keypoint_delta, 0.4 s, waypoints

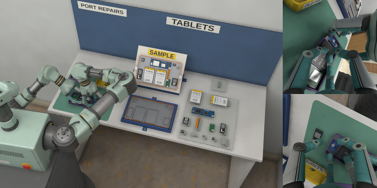R -248 1469 1080, 25 96 -10, -90 27 34, 47, tips 0 -30 147, 27 15 146, -29 18 147. L -311 1472 1099, 75 59 -30, 54 -81 -23, 13, tips 0 15 147, 12 -8 146, -12 -7 146. Base. Camera 1499, 0 79 61, 100 0 0

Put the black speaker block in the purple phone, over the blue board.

R514472496499500503507499498t500500500i500500500m503498499 L500514501521470491474535508i520476506m483473506 B500500500
